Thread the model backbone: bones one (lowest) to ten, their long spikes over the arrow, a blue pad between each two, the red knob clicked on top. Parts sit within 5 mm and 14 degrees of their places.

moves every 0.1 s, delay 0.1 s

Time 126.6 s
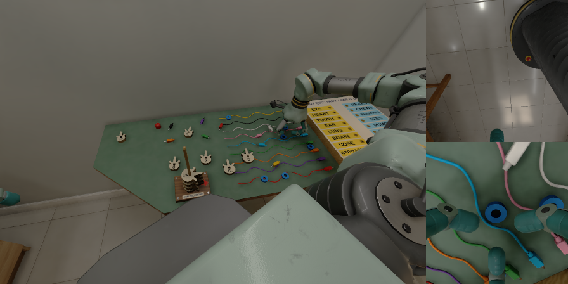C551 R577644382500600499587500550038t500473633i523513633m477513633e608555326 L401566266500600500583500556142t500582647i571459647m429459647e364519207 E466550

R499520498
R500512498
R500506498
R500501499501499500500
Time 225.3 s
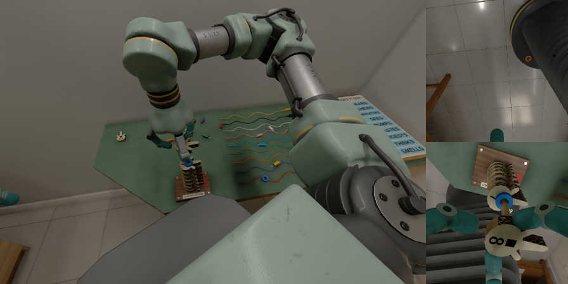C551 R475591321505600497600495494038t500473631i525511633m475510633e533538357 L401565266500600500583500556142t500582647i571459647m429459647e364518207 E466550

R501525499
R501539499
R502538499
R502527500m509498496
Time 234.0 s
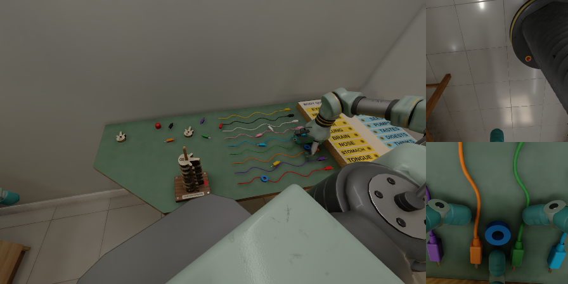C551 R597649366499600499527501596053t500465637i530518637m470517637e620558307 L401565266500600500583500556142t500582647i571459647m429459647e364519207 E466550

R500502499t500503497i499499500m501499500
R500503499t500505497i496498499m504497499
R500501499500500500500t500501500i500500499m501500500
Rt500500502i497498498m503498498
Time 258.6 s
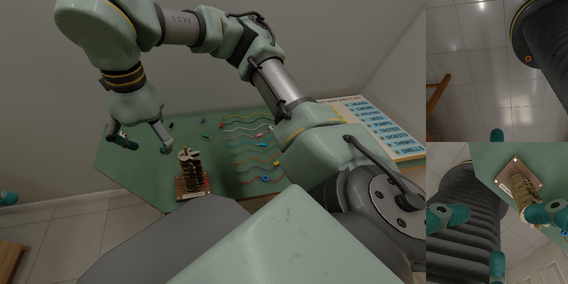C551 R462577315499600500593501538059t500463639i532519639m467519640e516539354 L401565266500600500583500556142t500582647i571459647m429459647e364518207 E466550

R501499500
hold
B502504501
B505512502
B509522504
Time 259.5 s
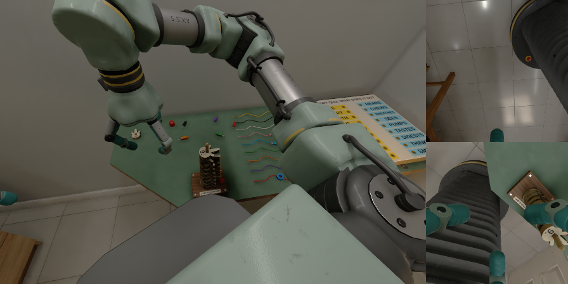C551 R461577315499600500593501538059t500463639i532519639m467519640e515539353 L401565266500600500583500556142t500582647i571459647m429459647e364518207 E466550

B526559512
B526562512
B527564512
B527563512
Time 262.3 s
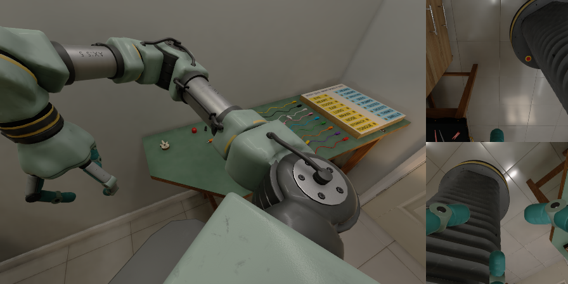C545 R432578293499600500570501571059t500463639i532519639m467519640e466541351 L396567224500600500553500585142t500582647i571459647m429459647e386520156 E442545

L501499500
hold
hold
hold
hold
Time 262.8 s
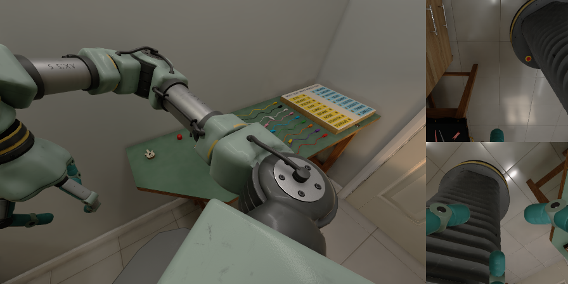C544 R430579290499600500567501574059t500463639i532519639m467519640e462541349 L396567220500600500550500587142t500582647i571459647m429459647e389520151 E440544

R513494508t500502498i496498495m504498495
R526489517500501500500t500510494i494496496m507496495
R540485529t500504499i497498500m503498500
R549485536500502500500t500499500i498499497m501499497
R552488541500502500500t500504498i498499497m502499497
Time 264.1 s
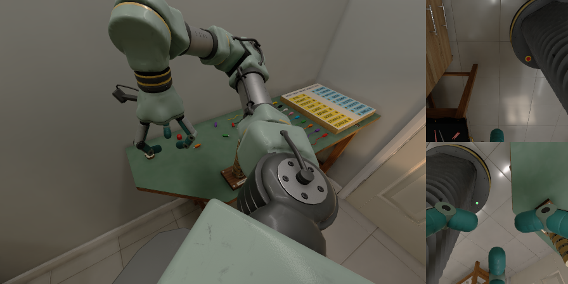C544 R475575329499600499572501570038t500472633i523513633m476514633e529543370 L396567220500600500550500587142t500582647i571459647m429459647e388520151 E440544

R546513545500502500500
R546515544501502500500
R546517543501502500500
R546519543501502500500
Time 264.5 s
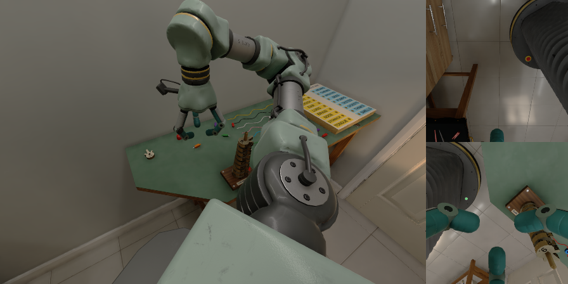C544 R491580346499600499574501568037t500473633i523513633m477514633e556549364 L396567220500600500550500587142t500582647i571459647m429459647e388520151 E440544

R546520543501502499500
R546521542501502499500
R546522540
R546524539501502500500
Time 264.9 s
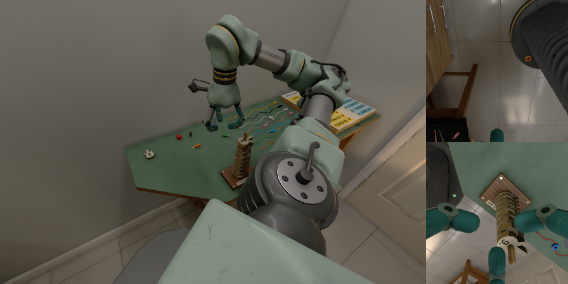C544 R506587360500600499575501566037t500473633i523513633m477514633e571553356 L396567220500600500550500587142t500582647i571459647m429459647e388520151 E440544

R547525538e532506473 Le499500501
R547527537501502500500e528507474
R547528535501502500500e523507477
R548530533e518506480
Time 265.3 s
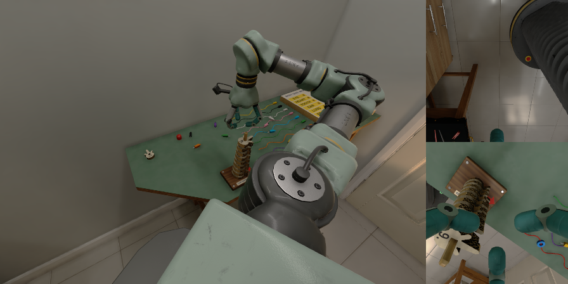C544 R525598376499600499577501564037t500473633i523513633m477514633e586556343 L396567220500600500550500587142t500582647i571459647m429459647e388521151 E440544

R549531531501501499500e516505482
R549531528e513507484
R550533524
R551534520
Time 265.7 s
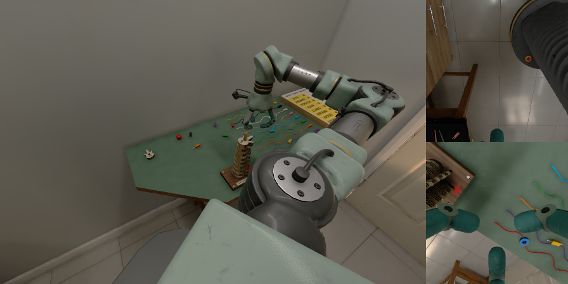C544 R542610387500600499577501563037t500473633i523513633m477514633e591559337 L396567220500600500550500587142t500582647i571459647m429459647e387520151 E440544

R553535516
R554536510e511513483
R554536504e511515482
R554536496e512517479
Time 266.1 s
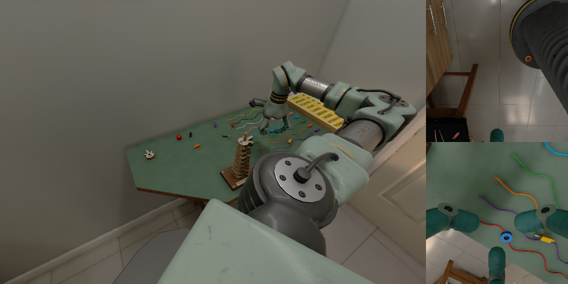C544 R561624393500600499577501563037t500473633i523513633m477514633e595563331 L396567220500600500550500587142t500582647i571459647m429459647e387521151 E440544

R552534489e513514476
R546529483e513513474
R537523481e511511477
R522513486
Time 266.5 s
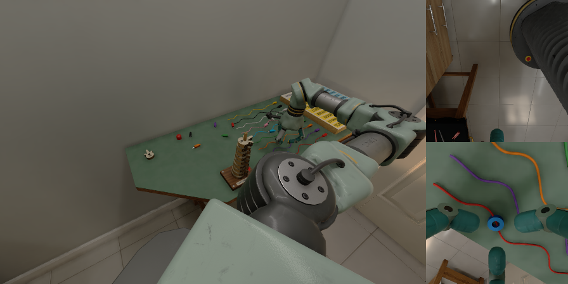C544 R579636389500600499577501563037t500473633i523513633m477514633e600567322 L395567220500600500550500587142t500582647i571459647m429459647e387520151 E440544

hold
hold
hold
hold
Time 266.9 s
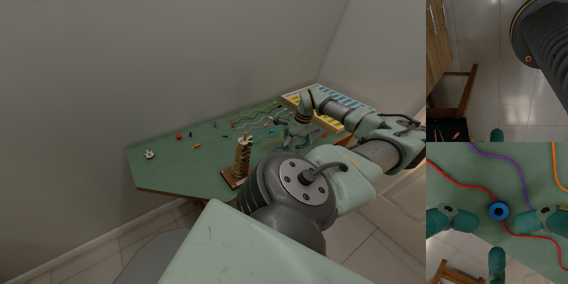C544 R583639387500600500577500563037t500473633i523513633m477514633e601568320 L395567220500600500550500587142t500582647i571459647m429459647e387520151 E440544

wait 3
R500498499
hold
hold
R502514499
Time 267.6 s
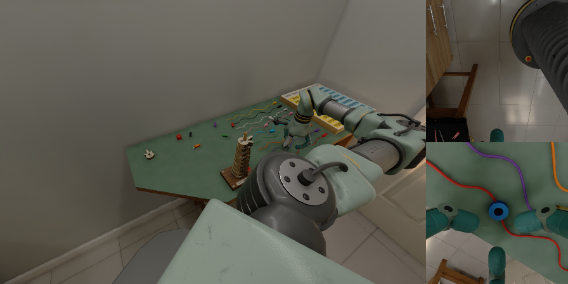C544 R583639387500600500577500563037t500473633i523513633m477514633e601568320 L395567220500600500550500587142t500582647i571459647m429459647e387520151 E440544

R503528499
R503533499
R502525500e496516500
R501516499e497513500
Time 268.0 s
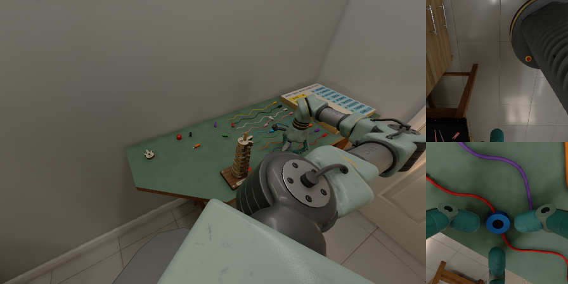C544 R584649387500600499577500563037t500473633i523513633m477514633e599573321 L395567220500600500550500587142t500582647i571459647m429459647e387520151 E440544

R501509499
hold
R500500499
hold
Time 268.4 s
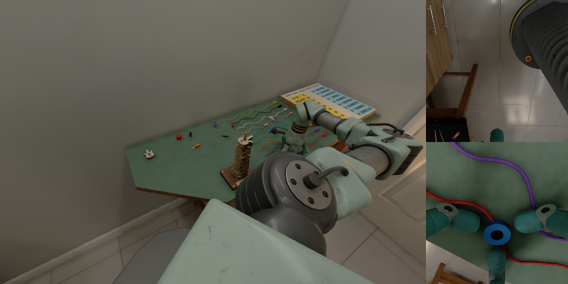C544 R584651387500600500577500563037t500473633i523513633m477514633e599575321 L395567220500600500550500587142t500582647i571459647m429459647e387520151 E440544

Rt500504500i496498500m504498500
Ri495497500m505497500
Rt500504500
Rt500503500i495497500m505497500
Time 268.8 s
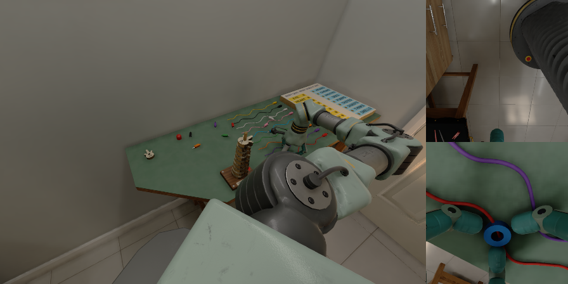C544 R583651387500600500577500563029t500477633i519511633m481511633e599575321 L395567220500600500550500587142t500582647i571459647m429459647e387520151 E440544

Rt500503500i495497500m505497500
Rt500503500i495497500m505497500
Rt500504500i495497500m505497500
Rt500500499i498499498m503499498
Rt500502498i495497496m505497496
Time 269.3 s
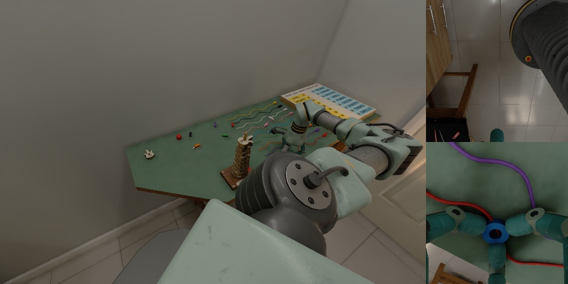C544 R584651387500600500577500563021t500480634i515508634m484509634e599575321 L395567220500600500550500587142t500582647i571459647m429459647e387520151 E440544

Rt500502497m505497495
Ri495498497
Rm504498497
Rt500502499m503498498
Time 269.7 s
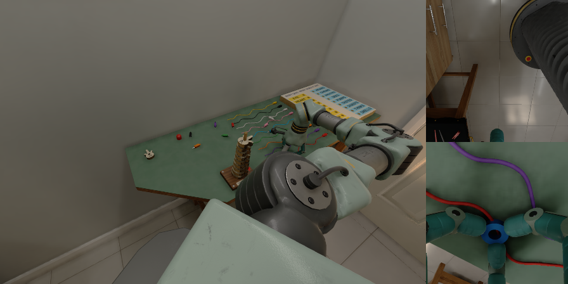C544 R584651387500600500577500563020t500480632i515508632m485508632e599575321 L395567220500600500550500587142t500582647i571459647m429459647e387520151 E440544

hold
hold
R499483498500503500500
R496467496500506500500
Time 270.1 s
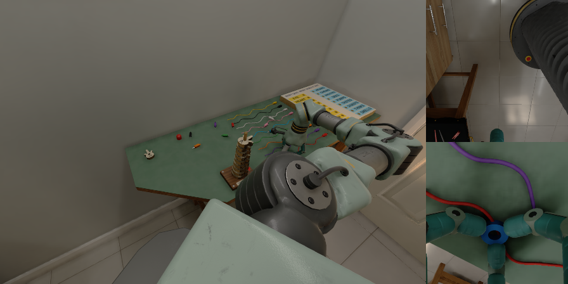C544 R583651387500600500577500563019t500480632i514508632m485508632e599574321 L395567220500600500550500587142t500582647i571459647m429459647e387520151 E440544

R489450493501512500500e508479493
R481443489500517500500e507480493
R474441486500520500500
R469443484500520500500
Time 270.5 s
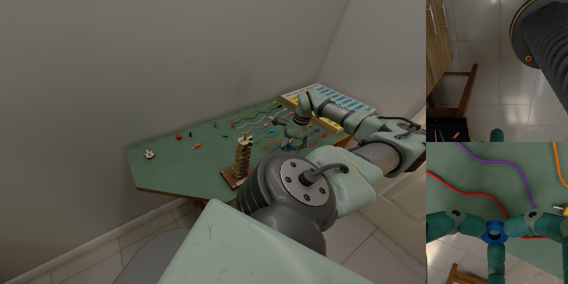C544 R579634385500600500587500550019t500480632i514508632m485508632e602567318 L395567220500600500550500587142t500582647i571459647m429459647e387521151 E440544

R465446481500520500500e502483500
R461448479500521501500
R458451478499521501500
R457454477499521501500
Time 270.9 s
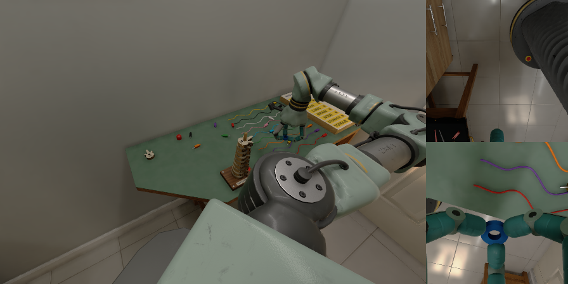C544 R566615378500600501597500526019t500480632i514508632m485508632e602561318 L395567220500600500550500587142t500582647i571459647m429459647e387521151 E440544

R455456476499521500500e492490518
R453457475500521500500e489494522
R452459475500521500500e485493527
R451460475500520501500e483485530
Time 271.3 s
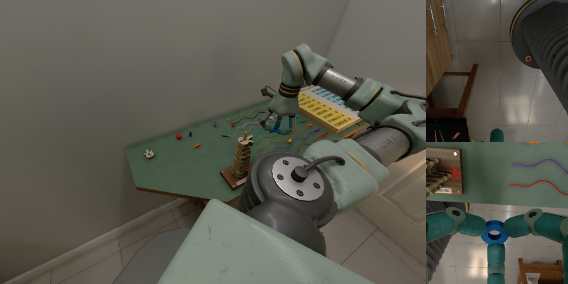C544 R549598370501600501600499500019t500480632i514508632m485508632e599556325 L396566220500600500550500587142t500582647i571459647m429459647e387520152 E440544

R450463474499520501500e479482533 Le499499501
R450467473499520501500e475480534
R455471475499519500500e474483534
R462477479499515500500e476487530
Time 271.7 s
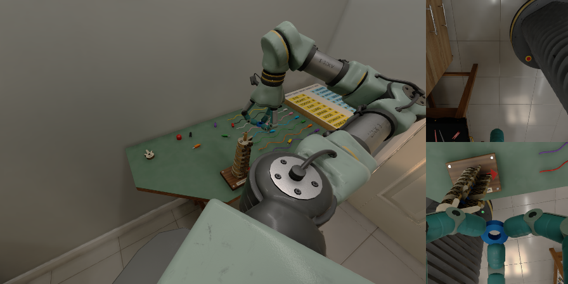C544 R531586361500600501597500475019t500480632i514508632m485508632e591550337 L396567220500600500550500587142t500582647i571459647m429459647e387521151 E440544

R477486487499510501500
R490493494
hold
hold
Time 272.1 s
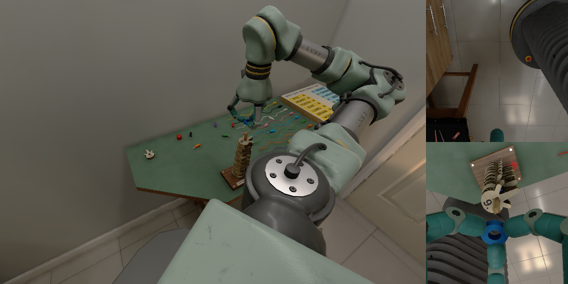C544 R524582357500600500593500464019t500480632i514508632m485508632e587549342 L396567220500600500550500587142t500582647i571459647m429459647e388521151 E440544

hold
R501507499500499500500
R501516499
R502520498
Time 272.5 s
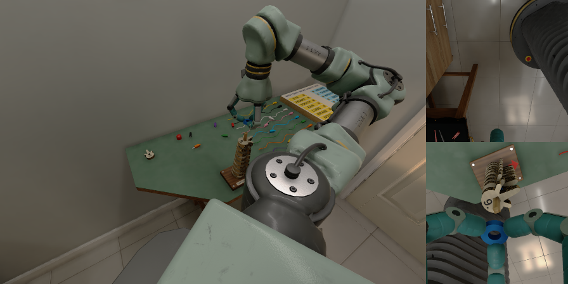C544 R524584357500600500593500464019t500480632i514508632m485508632e588550341 L396567220500600500550500587142t500582647i571459647m429459647e388521151 E440544

R502517498
R501512498
R501509499
R500506499
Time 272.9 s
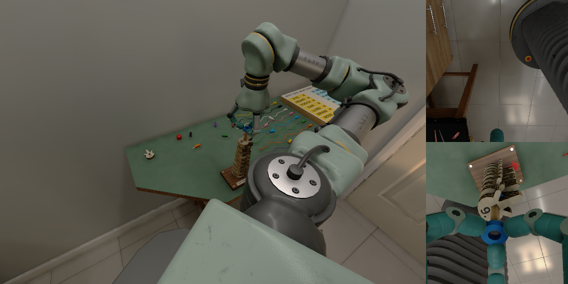C544 R524590357500600500594500465019t500480632i514508632m485508632e589552340 L396567220500600500550500587142t500582647i571459647m429459647e387521151 E440544

R501504499
R500503499
R501503499i497497497m503499499
R501503499
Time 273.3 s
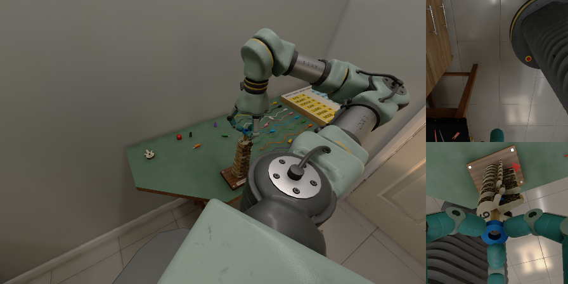C544 R524592357500600500594500465019t500480632i514508632m485508632e589552340 L396567220500600500550500587142t500582647i571459647m429459647e387521151 E440544

R501503498
R500504498i497499498
R500506498
R500509498
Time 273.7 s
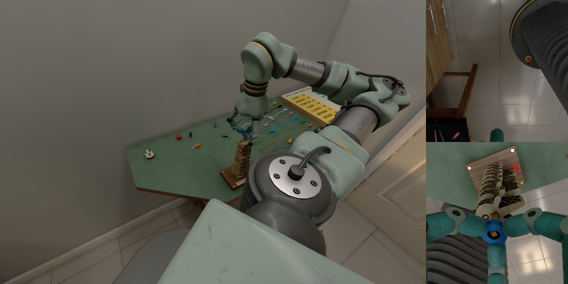C544 R524594357500600500594500465019t500480632i515506631m485508632e590553339 L396567220500600500550500587142t500582647i571459647m429459647e387521151 E440544

R500512498i496499498
R501511498
R501509499i497500498m502499499e501505500
R501505499t500501500i499500500m501500500e499504501
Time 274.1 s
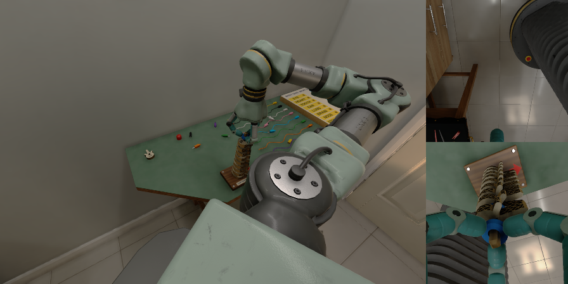C544 R524598357500600500594500465019t500480632i515507631m485508632e590554338 L396567220500600500550500587142t500582647i571459647m429459647e387521151 E440544

Rt500499500i501500500m500501500e499503502
Rt500498500i502501500m499501500
Rt500496500i503502500m497502500
Rt500495500i504502500m496502500
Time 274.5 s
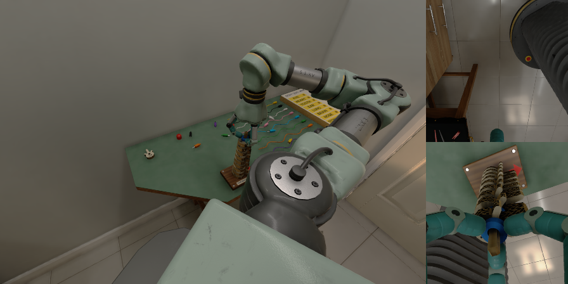C544 R524599357500600500594500465022t500479632i516507632m484509633e590554338 L396566220500600500550500587142t500582647i571459647m429459647e388520151 E440544

Rt500496500i506504500m494504499
Ri505504501m495503500
Ri503504501
Rt500499501
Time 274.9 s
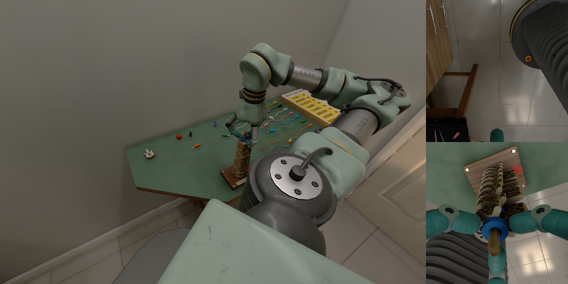C544 R524599357500600500594500465034t500474632i522511632m478512632e590554338 L396566220500600500550500587142t500582647i571459647m429459647e388520151 E440544

hold
hold
hold
R489489503500501500500
R476480508500503500500
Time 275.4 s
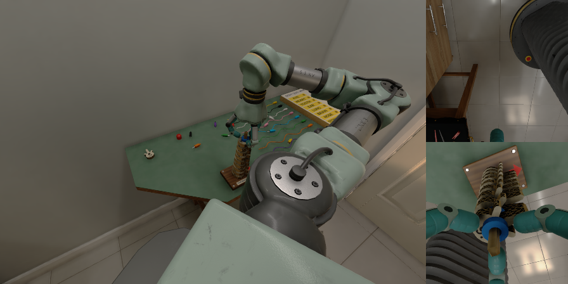C544 R523598357500600500593500464036t500473633i522513633m477513633e589554339 L396566220500600500550500587142t500582647i571459647m429459647e387520152 E440544

R461474515500510499500
R452476520499517498500
R446481523499522498500
R444486523499523498500t500497500i503502500m497502500
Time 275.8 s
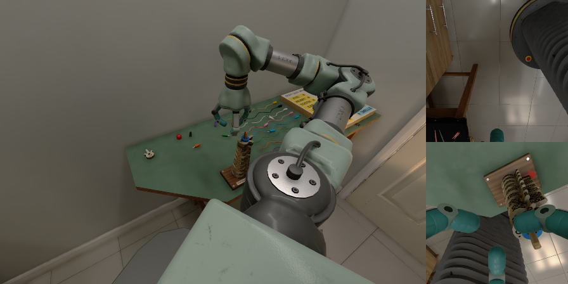C544 R510590363501600499588498452036t500473633i522513633m477513633e578551350 L396566220500600500550500587142t500582647i571459647m429459647e388520151 E440544

R443492523499523499500t500493502i508504503m493504503
R443496522499523499500i507504503m493504503e439500529
R443501522499523498500e439499524
R442505522500523498500e438500520
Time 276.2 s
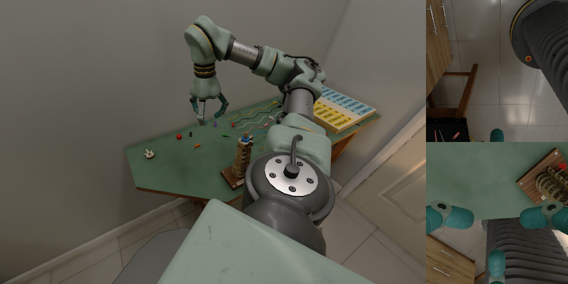C544 R486589373503600496567495426051t500467635i529517635m471517635e551552366 L396567220500600500550500587142t500582647i571459647m429459647e388521151 E440544

R442510521500523498500e439502516
R442513520500523498500
R444517518500523498500
R445522516501523498500
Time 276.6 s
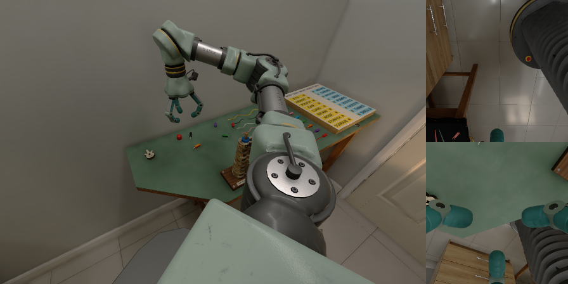C544 R465594381505600494543492410052t500466635i530517636m470517636e529553371 L396567220500600500550500587142t500582647i571459647m429459647e388521151 E440544

R446527514501523498500e442509502
R448530512501523497500e442511498
R451535508500523497500e446517494
R454540504500523498500
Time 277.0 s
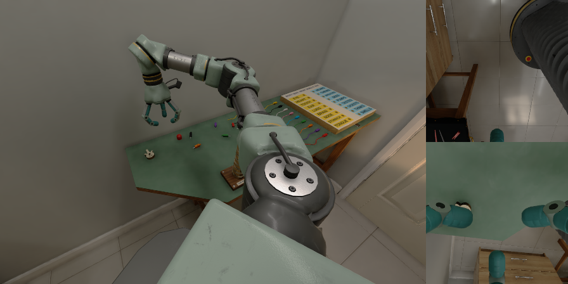C544 R446604386507599492515491401052t500466635i530517636m470517636e509557371 L396567220500600500550500587142t500582647i571459647m429459647e388520151 E440544

R459545500501523498500
R464550495501523497500
R470553490501523497500
R476553486501522497500
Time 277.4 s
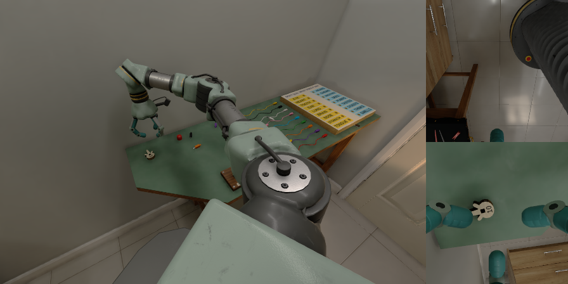C544 R432623385509599490485491402052t500466635i530517636m470517636e494568366 L396568220500600500550500587142t500582647i571459647m429459647e388521151 E440544

R484549484501520498500
R491540485501516498500
R496524489501510499500e493514494
R499510495
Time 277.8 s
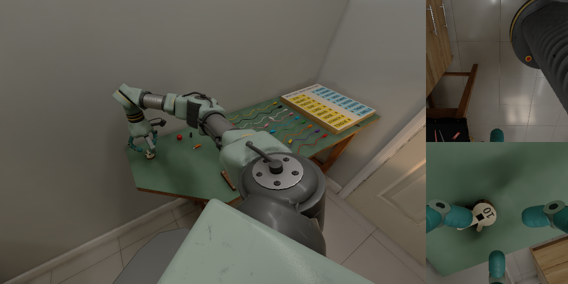C544 R427638380509599489464493407052t500466635i530517636m470517636e489578363 L396567220500600500550500587142t500582647i571459647m429459647e388521151 E440544

hold
hold
hold
R502510500500501501500
R503522500
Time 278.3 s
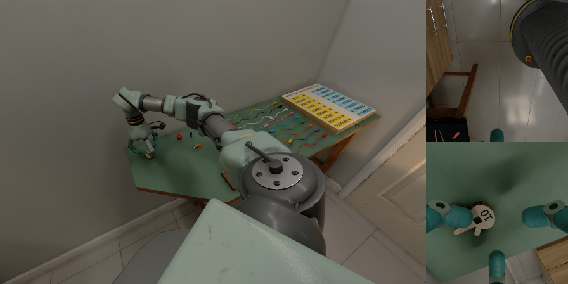C544 R427639380509599489464493407052t500466635i530517636m470517636e489577363 L396567220500600500550500587142t500582647i571459647m429459647e388521151 E440544

R504528500
R502523500
R501515499
R500509499t500504498i497498497m503498497
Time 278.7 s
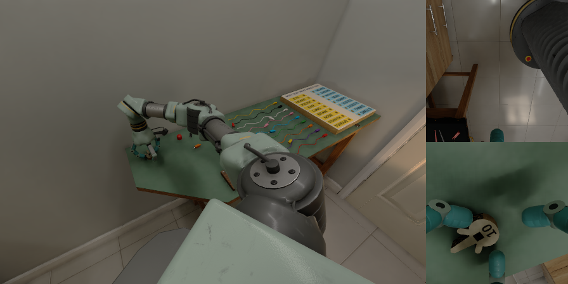C544 R428648380508599489463493407052t500466635i530517636m470517636e489582361 L396567220500600500550500587142t500582647i571459647m429459647e388521151 E440544

R501505499500501500500t500513498i490494497m510494497
R502504499
Rt500507499i494497499m506497499
Rt500492501i495498500m500499499
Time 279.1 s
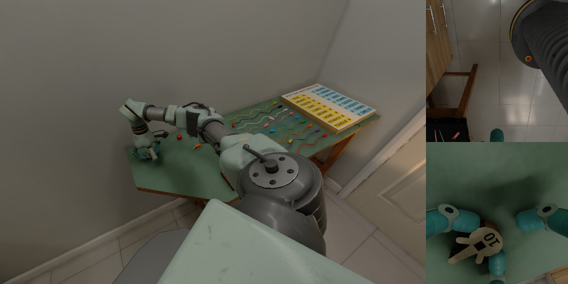C544 R428650380508599489462493408036t500475634i521512633m476516634e488583361 L396567220500600500550500587142t500582647i571459647m429459647e388521151 E440544

Rt500507497i498499498m504495497
R501500499t500510497i497498498m505494497
Rt500513496m504496498
Rt500509497m505494498
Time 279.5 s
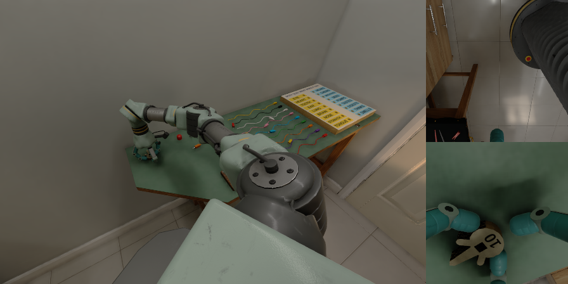C544 R428651380508599489462493408034t500475634i518511631m476516633e488584361 L396567220500600500550500587142t500582647i571459647m429459647e388521151 E440544

Rm505492497
hold
hold
R496485500500502500500
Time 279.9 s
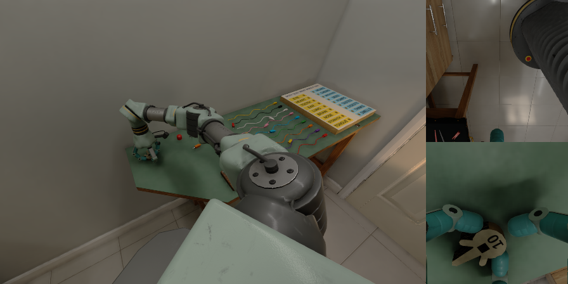C544 R428651380508599489462493408033t500477635i517510631m476518633e488584361 L396567220500600500550500587142t500582647i571459647m429459647e388521151 E440544

R492470501501506500500
R490452500501512501500
R493444497502518500500
R501439493502521500500
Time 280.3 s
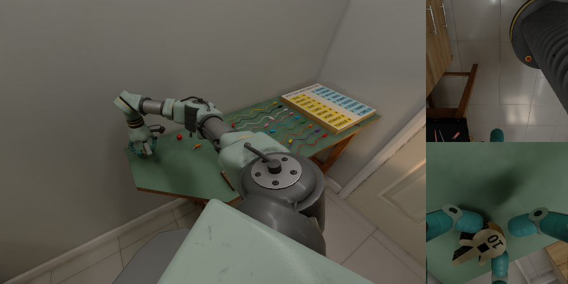C544 R425640380507599489454493412033t500477635i517510631m476518633e487579361 L396567220500600500550500587142t500582647i571459647m429459647e388521151 E440544

R510439490502522500500
R522443486501522501500
R531448483501522501500
R539455481501522501500
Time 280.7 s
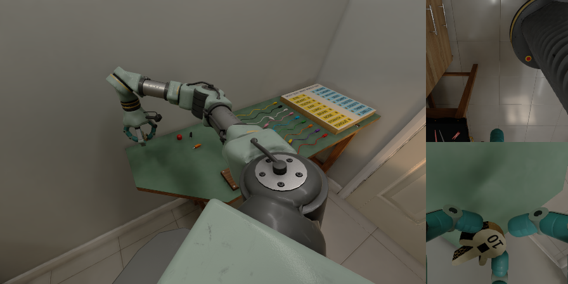C544 R431616376503600491429495430033t500477635i517510631m476518633e498569367 L396567220500600500550500587142t500582647i571459647m429459647e388521151 E440544

R544460479500523500500t500508495m505492497
R548465479500523500500e547484509
R551469479499523500500e550485506
R554472479499522501500e552488503
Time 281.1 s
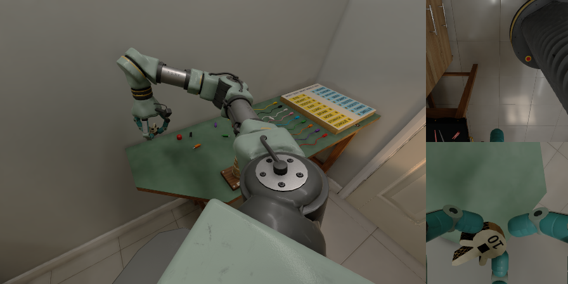C544 R447603369499600492412495453033t500477634i517510631m476518633e515563371 L396567220500600500550500587142t500582647i571459647m429459647e388521151 E440544

R556475480499522501500e554490500
R557478481499522500500e554492497
R558480482499522500500
R558481483499522500500
